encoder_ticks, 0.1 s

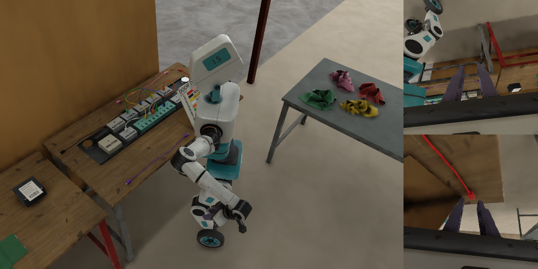R joints -21 108 -68 61 -18 88 162, 16 -614 49, -38 60 -71, -85 -53 0, 31. L joints 150 53 52 96 55 109 -7, -2 555 226, 50 -30 -81, 52 85 0, 31. Torso joints 376. Base. Camera -32 1290 1496, 8 -69 -72, -99 -16 5
1812,3277,1276,2744,1843,3048,3895,31,3755,2652,2642,3138,2671,3284,1965,31,376,0,0,2048

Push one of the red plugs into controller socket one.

1808,3285,1277,2812,1822,2983,3891,31,3755,2652,2642,3138,2671,3284,1965,31,376,0,0,2048
